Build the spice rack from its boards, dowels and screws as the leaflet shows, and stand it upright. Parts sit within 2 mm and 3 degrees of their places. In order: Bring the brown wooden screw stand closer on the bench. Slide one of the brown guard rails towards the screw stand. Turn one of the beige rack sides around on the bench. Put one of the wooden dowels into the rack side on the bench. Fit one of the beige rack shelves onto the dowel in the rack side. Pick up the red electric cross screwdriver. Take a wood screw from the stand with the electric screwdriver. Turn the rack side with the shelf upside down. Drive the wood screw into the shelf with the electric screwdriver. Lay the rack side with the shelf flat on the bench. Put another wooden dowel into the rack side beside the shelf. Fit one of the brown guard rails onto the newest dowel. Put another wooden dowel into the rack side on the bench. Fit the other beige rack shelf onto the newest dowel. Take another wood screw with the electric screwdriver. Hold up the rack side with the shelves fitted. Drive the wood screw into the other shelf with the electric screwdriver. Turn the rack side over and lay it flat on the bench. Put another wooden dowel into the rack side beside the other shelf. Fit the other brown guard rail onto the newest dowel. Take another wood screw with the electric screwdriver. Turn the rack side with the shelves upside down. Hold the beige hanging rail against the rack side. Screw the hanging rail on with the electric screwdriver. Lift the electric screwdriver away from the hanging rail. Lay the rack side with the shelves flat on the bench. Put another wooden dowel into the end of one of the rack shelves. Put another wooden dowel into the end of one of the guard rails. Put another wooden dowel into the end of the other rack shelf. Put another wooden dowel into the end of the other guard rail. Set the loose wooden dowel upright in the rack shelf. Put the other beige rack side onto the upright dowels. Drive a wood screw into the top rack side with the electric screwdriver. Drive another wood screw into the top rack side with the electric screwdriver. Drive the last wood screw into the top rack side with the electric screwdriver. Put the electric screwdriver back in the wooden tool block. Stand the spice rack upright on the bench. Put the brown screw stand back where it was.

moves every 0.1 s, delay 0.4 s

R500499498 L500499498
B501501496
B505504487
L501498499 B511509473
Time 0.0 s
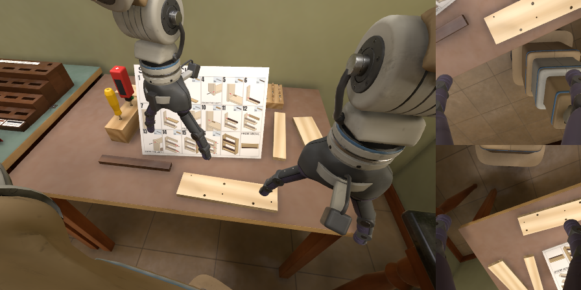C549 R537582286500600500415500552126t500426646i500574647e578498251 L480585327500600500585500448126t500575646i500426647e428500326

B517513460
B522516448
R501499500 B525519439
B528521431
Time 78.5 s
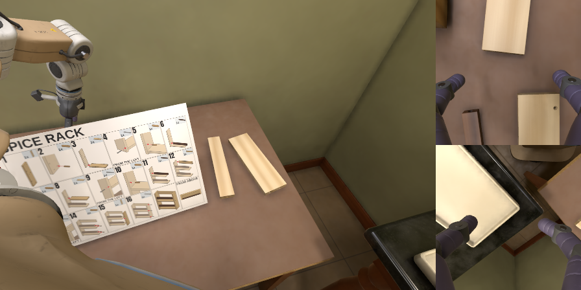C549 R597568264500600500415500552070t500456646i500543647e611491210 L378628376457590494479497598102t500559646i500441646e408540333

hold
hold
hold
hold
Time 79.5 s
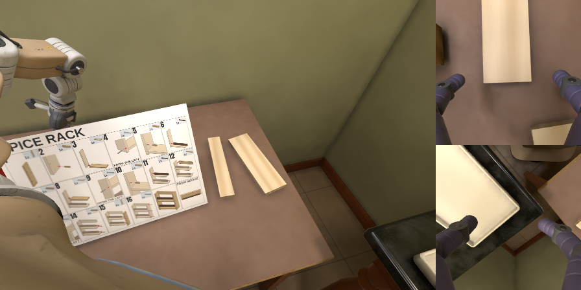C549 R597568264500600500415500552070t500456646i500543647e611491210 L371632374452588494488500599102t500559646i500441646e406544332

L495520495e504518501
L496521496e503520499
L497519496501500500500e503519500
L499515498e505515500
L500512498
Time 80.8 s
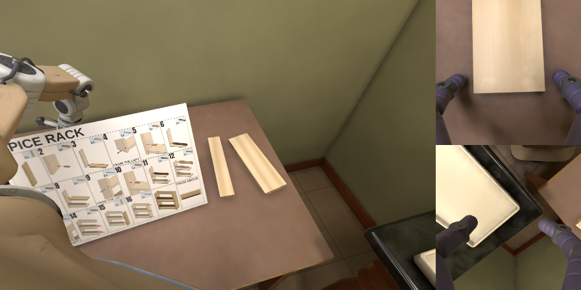C549 R597568264500600500415500552070t500456646i500543647e611491210 L369648373452587495488500599102t500559646i500441646e409556332

Lt500498500i500506500
Li500506500
Lt500499500i500506500
Lt500498500i500506500
Lt500496500i500506500
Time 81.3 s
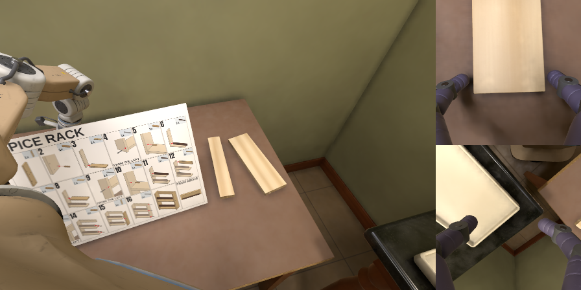C549 R597568264500600500415500552070t500456646i500543647e611491210 L369648373452587495488500599089t500553646i500447646e409556332

Lt500496500i500506500
Lt500496500i500501500
Lt500501500i500501500
Lt500484500i500525497
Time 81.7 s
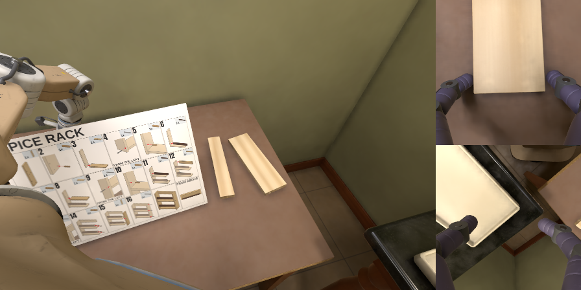C549 R597568264500600500415500552070t500456646i500543647e611491210 L369648373452587495488500599081t500551646i500454646e409556332

Lt500467495i500548486
Lt500455488i500561473
hold
Lt500453486i500561471
Lt500454486
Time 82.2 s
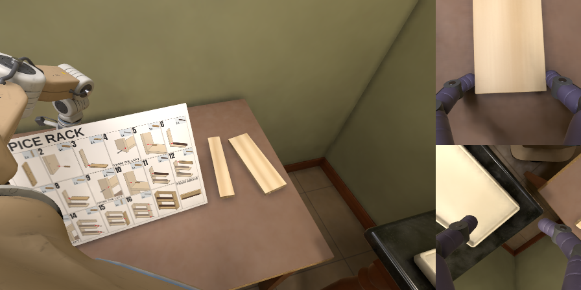C549 R597568264500600500415500552070t500456646i500543647e611491210 L369648373452587495488500599073t500548646i500458646e409556332

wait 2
L497492498
L494486497
L492480497
L491477497
L492480497
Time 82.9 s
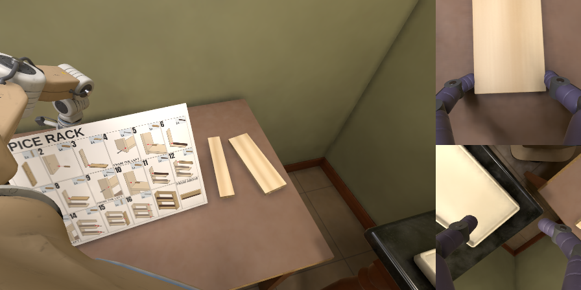C549 R597568264500600500415500552070t500456646i500543647e611491210 L369647372452587494488500599072t500546646i500457646e409555332

L493485497
L497491497
hold
hold
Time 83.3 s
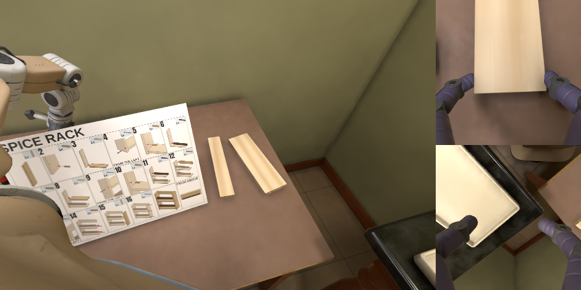C549 R597568264500600500415500552070t500456646i500543647e611491210 L365639372452588495488500599072t500546646i500457646e404550330

hold
R500498498 L500497499
R500494498e503500504 L500493499e503499502
R500489498e506499506 L500488499e503494501
R501485498e507494507 L501483498e502489501
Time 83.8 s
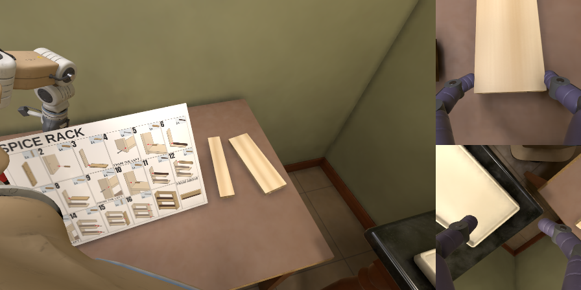C549 R597568264500600500415500552070t500456646i500543647e611491210 L364638372452587495488500599072t500546646i500457646e403549330

R501481498e506489507 L501479498e502485501
R500476499e504485507 L501475498e502481500
R500473499e501482505 L501471498e501479500
R500474498e499480504 L500472498e501479500
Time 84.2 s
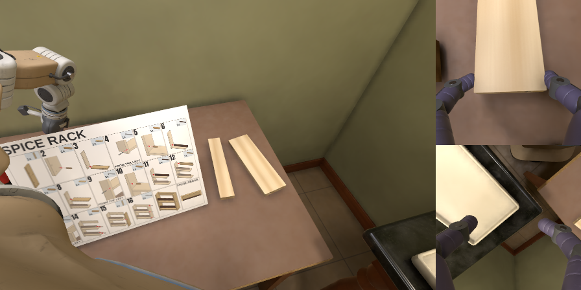C549 R597568264500600500415500552070t500456646i500543647e614494211 L364637372452587495488500599072t500546646i500457646e403550330

R500477498e499479503 L500475498e502481501
R500478498e498478502 L501476498e503481501
R501477498e498478502 L501475498e503480501
R501478498e499479502 L501477498500500501500e503481502
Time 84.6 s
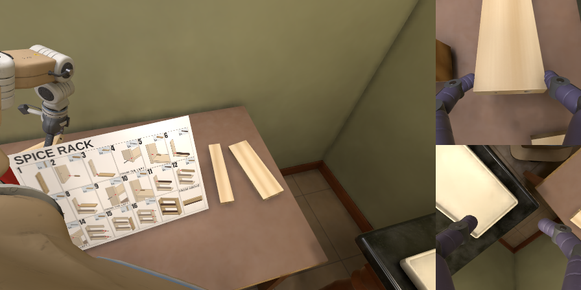C549 R597566264500600500415500552070t500456646i500543647e615495213 L365636373452587495488500599072t500546646i500457646e403550329

R500479499e499480503 L500478498e503482502
R500480499e499480503 L501478499e503482502
R500480498e499480502 L501478498e503482501
R501481497e500481502 L501479498e503483501
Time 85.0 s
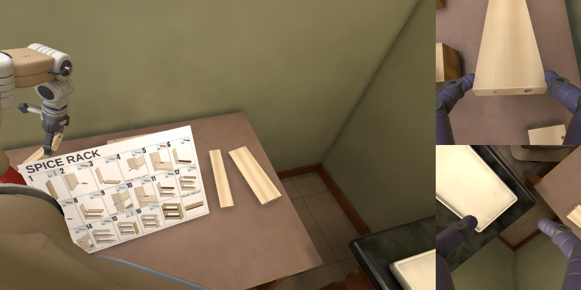C549 R598566265500600500415500552070t500456646i500543647e615495213 L365636373452587495488500599072t500546646i500457646e403551329

R501479498e499480502 L500477498e502482501
R500479498e499480503 L501477498e502482501
R500479498e499479503 L500477498e502482501
R500479498e499479503 L500477498e503481501
